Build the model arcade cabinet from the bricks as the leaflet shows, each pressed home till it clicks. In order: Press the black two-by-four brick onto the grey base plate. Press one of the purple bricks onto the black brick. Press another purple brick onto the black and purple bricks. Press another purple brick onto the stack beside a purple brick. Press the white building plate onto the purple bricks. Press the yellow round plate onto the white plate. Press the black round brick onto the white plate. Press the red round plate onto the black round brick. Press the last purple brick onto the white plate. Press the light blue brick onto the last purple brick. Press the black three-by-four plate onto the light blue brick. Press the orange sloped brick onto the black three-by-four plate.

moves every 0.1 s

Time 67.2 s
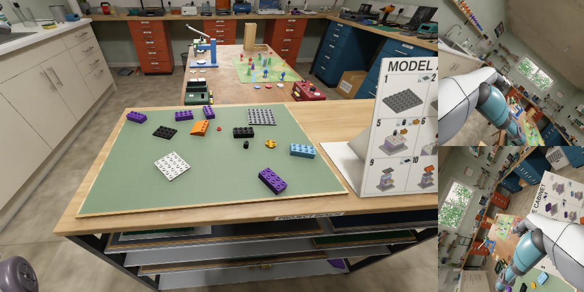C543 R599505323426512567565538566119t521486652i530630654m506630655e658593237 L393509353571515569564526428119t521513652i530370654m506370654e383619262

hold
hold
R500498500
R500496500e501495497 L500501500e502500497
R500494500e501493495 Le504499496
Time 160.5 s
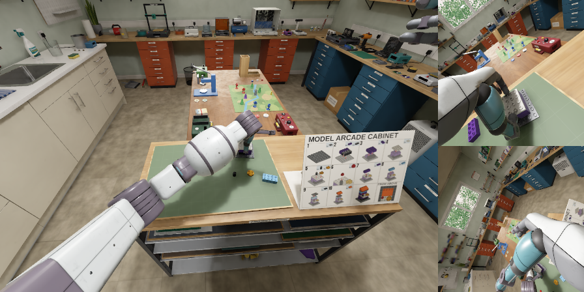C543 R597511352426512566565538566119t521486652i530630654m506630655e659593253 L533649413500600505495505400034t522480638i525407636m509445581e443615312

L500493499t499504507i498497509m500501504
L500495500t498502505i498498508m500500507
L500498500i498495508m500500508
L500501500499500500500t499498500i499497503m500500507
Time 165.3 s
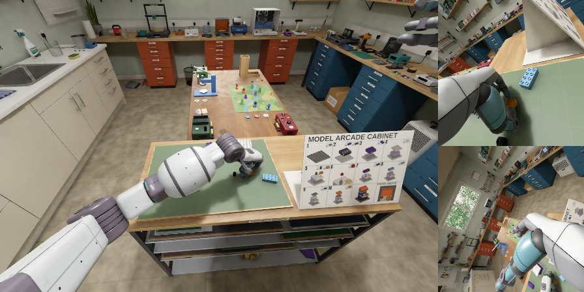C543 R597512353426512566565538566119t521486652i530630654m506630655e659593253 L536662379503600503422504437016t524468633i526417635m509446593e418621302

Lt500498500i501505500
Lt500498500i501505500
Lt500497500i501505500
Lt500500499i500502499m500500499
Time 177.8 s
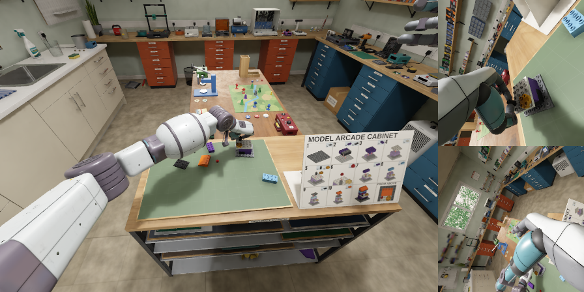C543 R597512353426512566565538566119t521486652i530630654m506630655e659594253 L528648425495588548403507477003t524460633i527429635m509444579e421596321

L500502500
L500503500
hold
hold
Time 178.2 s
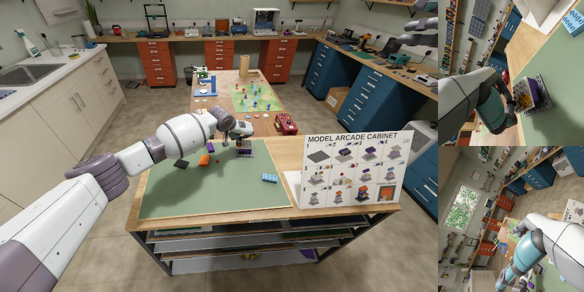C543 R597512353426512566565538566119t521486652i530630654m506630655e659594253 L528648425496588548403507477003t524460633i527429635m509444579e421596321

hold
L500503500
L500505500
hold
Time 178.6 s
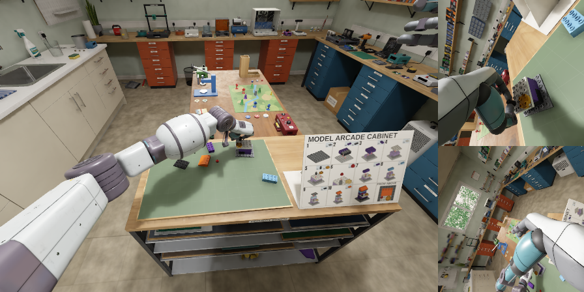C543 R597512353426512566565538566119t521486652i530630654m506630655e659594253 L528648425496588548403508477002t524460632i527429635m509444579e420596321

L500506501
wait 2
L500506501
hold
L500507501
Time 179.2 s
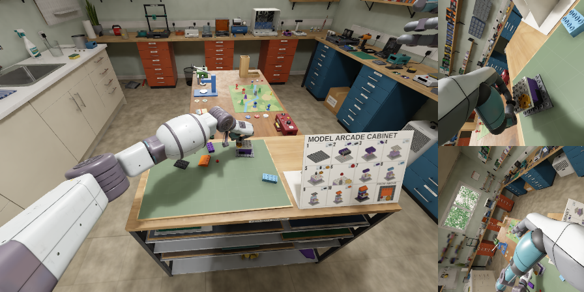C543 R597512353426512566565538566119t521486652i530630654m506630655e659594253 L528648425496588548403508478002t523460632i527429634m509444579e421596321

hold
hold
hold
hold
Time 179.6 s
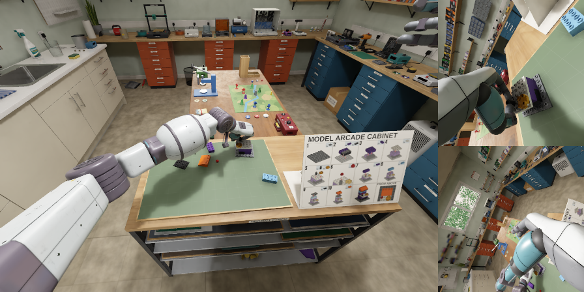C543 R597512353426512566565538566119t521486652i530630654m506630655e659594253 L528649425496588548403507477002t523460632i527429635m509444579e421597321

hold
L499502500t502495499i501504499
Lt500498500i500502500
L500501500t500501500i500500499
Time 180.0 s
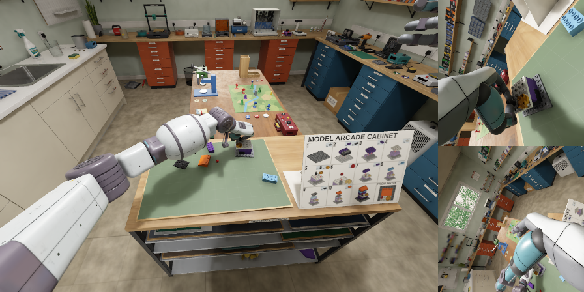C543 R597512353426512566565538566119t521486652i530630654m506630655e659594253 L528649425496588548403507478003t523460633i527429635m509444579e421597321

Li500500499
L499500501t500501499i500499499
L499499501i500499500
L500495500t500503500i499497500
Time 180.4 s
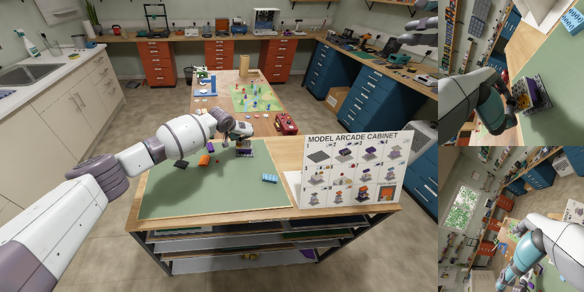C543 R597512352426512566565538566119t521486652i530630654m506630655e659593253 L528649425495588548403507477006t523462632i527427635m509444579e421597321

L500491500t501507502i499492500m500501504
L500490500t501506501i499492500m500500507
L500491500500500499500t501498501i500502501m500501513
L499492500500498495500t501493500i501504501
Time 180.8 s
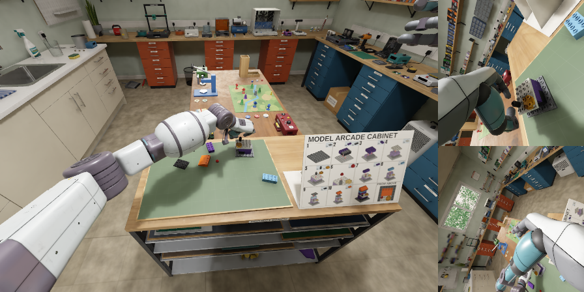C543 R597512352426512566565538566119t521486652i530630654m506630655e659593253 L528644425497588548403509477011t524465634i526422636m509446589e420595321

L498494501500496492500t501490500
L499499500500497494500t500496500i500503500m500500502
L500501501t500499500
L500502500t500499500
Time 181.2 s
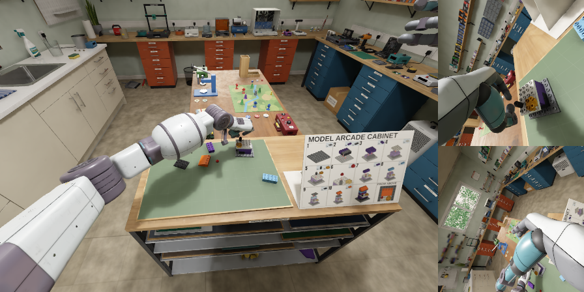C543 R597512352426512566565538566119t521486652i530630654m506630655e659594253 L527643425501588548405515474003t524459634i527426636m509446593e418598319

Lt500501500
Lt500498499i501503499m500500499
Lt500499500i500502500m500500501
Lt500495500i501505500
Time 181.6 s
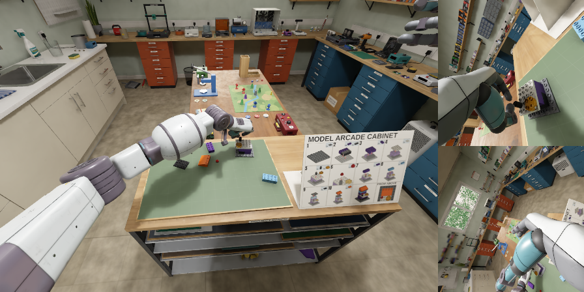C543 R597512353426512566565538566119t521486652i530630654m506630655e659593253 L527644425501588548405515474000t524458633i527429635m509446593e418598319

Li500505500m500500501
Lt500495500i501505500
Lt500496500i501504500
Lt500496500i500502500
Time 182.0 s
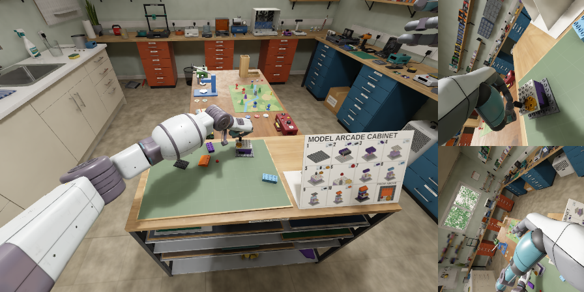C543 R597512353426512566565538566119t521486652i530630654m506630655e659593253 L527644425501588548405515474000t524453634i528434636m509446593e418598319

L500501500t500496500
L500502500t500497498i500504498m500500499
L500503500t500499498i500503498m500500496
L500504500m500501496e499498501
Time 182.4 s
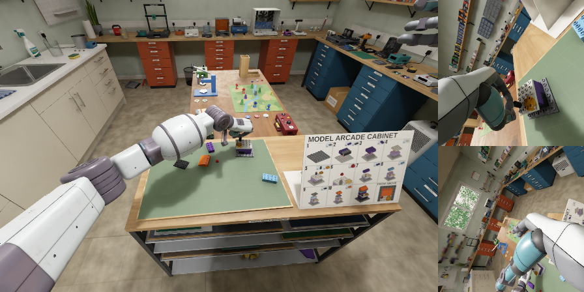C543 R597512353426512566565538566119t521486652i530630654m506630655e659594253 L527644425501588548405515474000t524451633i528435636m509446592e418598319

L500505500t500498499m500500496
Lt501497499i501504498m500500497
L499504500m500499498
hold
Lm500500501
hold
L499503500
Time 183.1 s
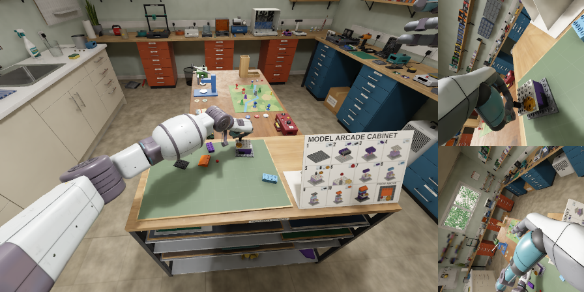C543 R597512353426512566565538566119t521486652i530630654m506630655e659594253 L528645425501588548405516474000t524451632i528435635m509446588e418597320

L499501500
L499498500
L499496500
L499496500
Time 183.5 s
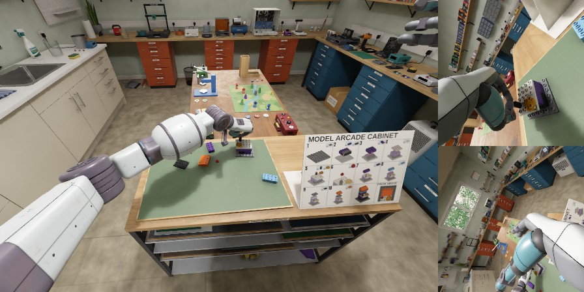C543 R597512352426512566565538566119t521486652i530630654m506630655e659593253 L527644425501588548405515474000t524451633i528435635m509446588e417597319

L500497500t500497499
Lt500496498
Lt501496498i501504498m500500499
L500499500500499500500t501495498i501505498
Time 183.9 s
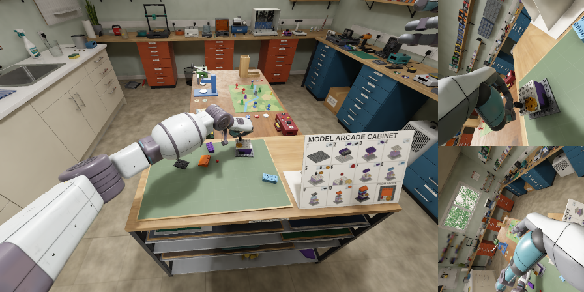C543 R597512352426512566565538566119t521486652i530630654m506630655e659593253 L527643425501588548405515474000t524451632i528436635m509446588e417597320

L498493498499497500500
L494488495497493499500t501496498i500504498m500500496
L486491488493486498500t500499499i500501499
L480500482490480498500t500500499i500500499
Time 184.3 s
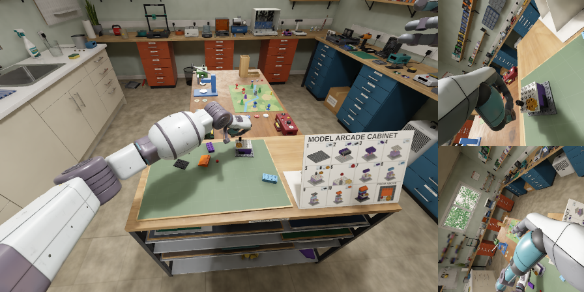C543 R597512353426512566565538566119t521486652i530630654m506630655e659594253 L523640421496591542410515458000t524451633i528435635m509446584e415597318

L476506479489476497500t500503500i500496500m500500501
L474507479490475496500t500509501i498489500m500500506
L473510478490476495500t500513503i498485501m500499508
L473512478490476494500t500510500i498488500m500500507
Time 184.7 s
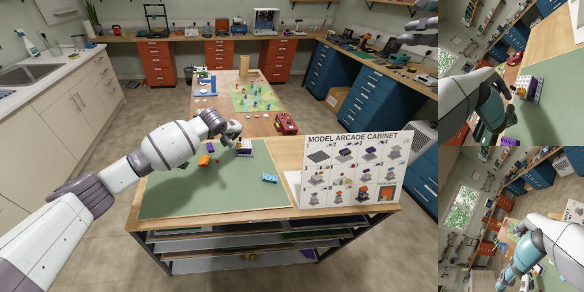C543 R597512352426512566565538566119t521486652i530630654m506630655e659594253 L513643412491596527429513431003t524459634i527425635m509446589e410606311

L472515478491476493500
L473516478492476492500t500501499
L474517479492477492500e488520478
L477516482493480493500e489517480
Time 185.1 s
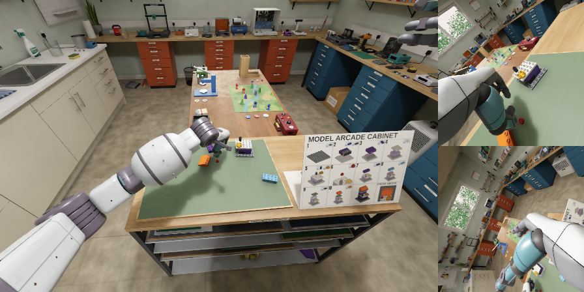C543 R597512352426512566565538566119t521486652i530630654m506630655e659594253 L501650401498599511462509408011t524464633i526419635m509446593e404615301

L484515487496485495500e494514484
L491513492498490497500
L496508496499495499500
L498505498499497499500
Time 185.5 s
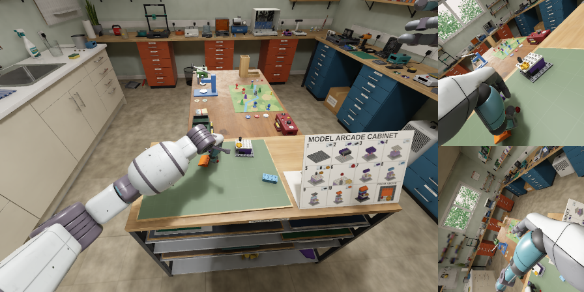C543 R597512352426512566565538566119t521486652i530630654m506630655e659593253 L497655398501600508475508404011t524464633i526419635m509446593e402620296

L499504498
hold
hold
hold
hold
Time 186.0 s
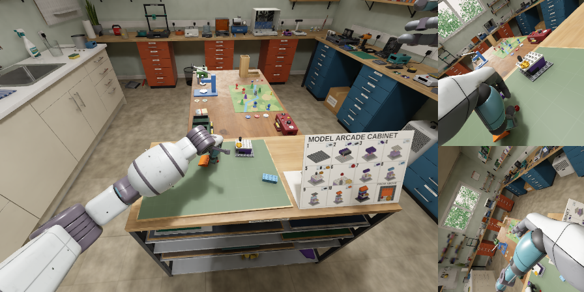C543 R597512352426512566565538566119t521486652i530630654m506630655e659593253 L497655398501600507476507403011t524464633i526419635m509446593e402621295

L500508500
L500515500
L499517500
L499513501t500498500i500501500
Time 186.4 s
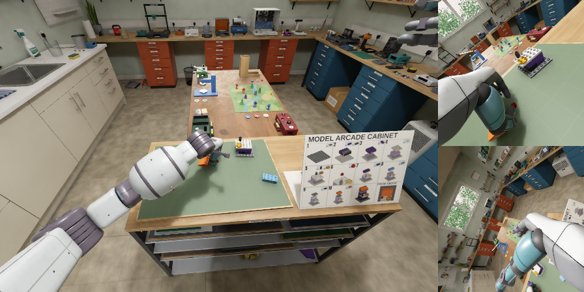C543 R597512352426512566565538566119t521486652i530630654m506630655e659593253 L496661398501600507476507403011t524464633i526419635m509446593e402622294

L500510500t500495500i500505500
L501507499
Li500505500
Lt500498500i500505500
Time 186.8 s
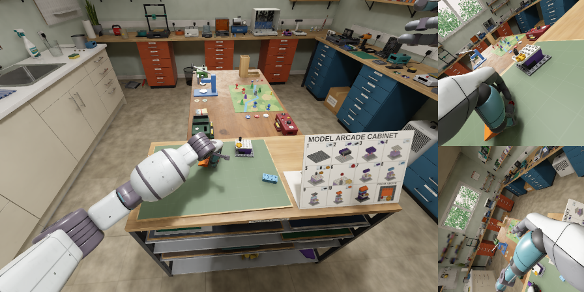C543 R597512352426512566565538566119t521486652i530630654m506630655e659593253 L497663398501600507476507403004t524459633i526424635m509446593e403623293

Li500505500
Lt500498500i500505500
Lt500497500i500505500
Lt500501500i500501500
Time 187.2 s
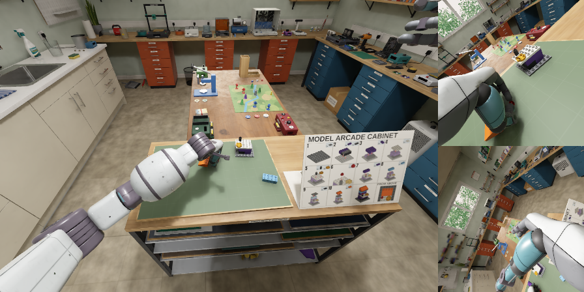C543 R597512352426512566565538566119t521486652i530630654m506630655e659593253 L497663398501600507476507403000t524458634i527429636m509446593e403623293

Lt500499499i500502499m500500499
Lt501496497i501504497m500500496
L500499500t501495497i501505497
L500492501m500500496
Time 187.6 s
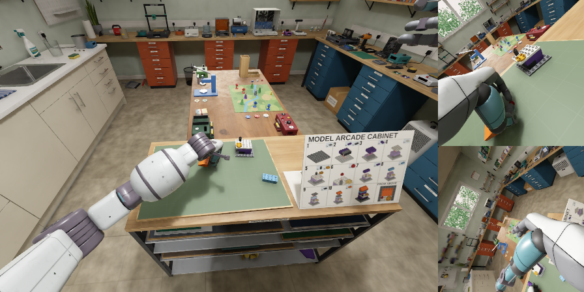C543 R597512352426512566565538566119t521486652i530630654m506630655e659593253 L497663398501600507476507403000t524458633i527429636m509446590e403623293

L503483503500502500500t500493497i501506497m500500496
L513475511500508500500t500493498m500500496
L523472519500514500500m500500496e510477527
L531470527500518500500
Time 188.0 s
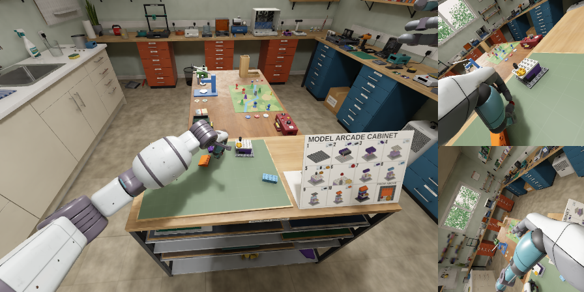C543 R597512352426512567565538566119t521486652i530630654m506630655e659593253 L503652404502600507462507408000t524458634i527429636m509446584e405618300

L535473531500520500500m500500496
L538476533500521500500
L538478533500521499500m500500496
L534483529500520499500
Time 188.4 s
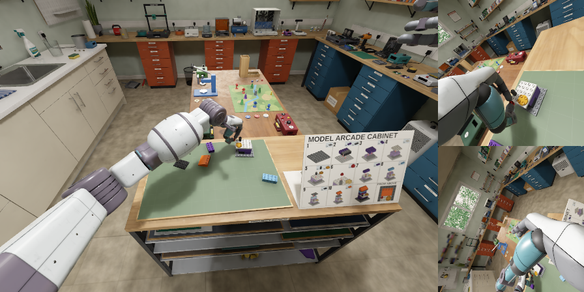C543 R597512353426512567565538566119t521486652i530630654m506630655e659593253 L517643416503600506439507421000t524458634i527429636m509446581e418605314

L528490524500517499500m500499498
L519499517500512499500
L510505510501507499500
L504507504501503500500
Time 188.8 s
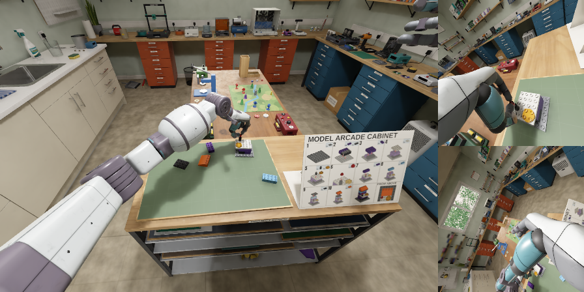C543 R597512353426512566565538566119t521486652i530630654m506630655e659593253 L526642423505600505424507435001t524458634i527429636m509445579e428599321

L502504502500502500500
L502501502
L501502501
L501501500
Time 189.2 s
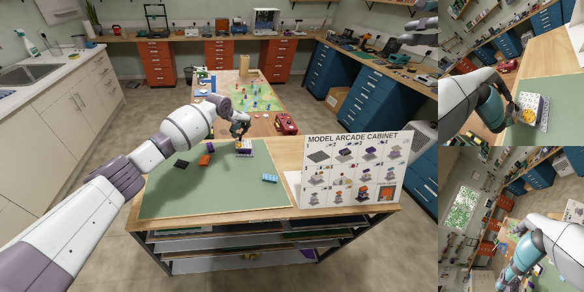C543 R597512353426512566565538566119t521486652i530630654m506630655e659593253 L527643424505600504423507436001t524458634i527429636m509445579e430599321

hold
hold
hold
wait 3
L500502500501500502500
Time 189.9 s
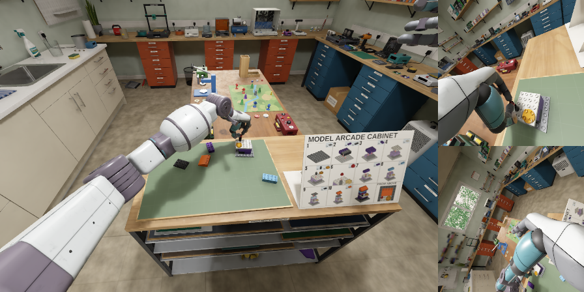C543 R597512353426512566565538566119t521486652i530630654m506630655e659593253 L527643424505600505424507436001t524458634i527429636m509445579e430599321

L500503500501500503500
L500502500500500502500
L500501500
L500502500
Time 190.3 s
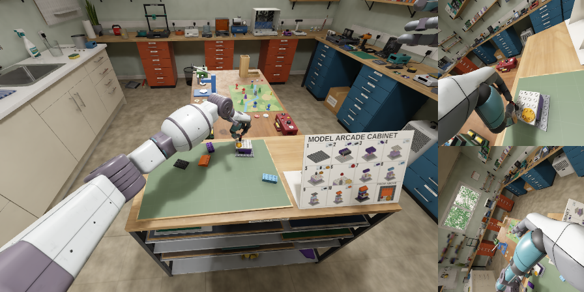C543 R597512353426512566565538566119t521486652i530630654m506630655e659594253 L527644424502600505423505436001t524458634i527429636m509445579e431599322

hold
L500502500
L500502500
L500503500
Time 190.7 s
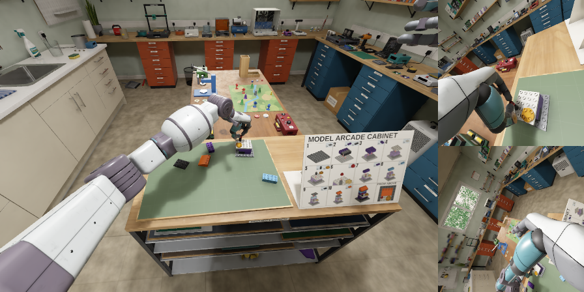C543 R597512353426512566565538566119t521486652i530630654m506630655e659594253 L527644424502600505423505436001t524458634i527429636m509445579e431599322

L500504501
hold
hold
hold
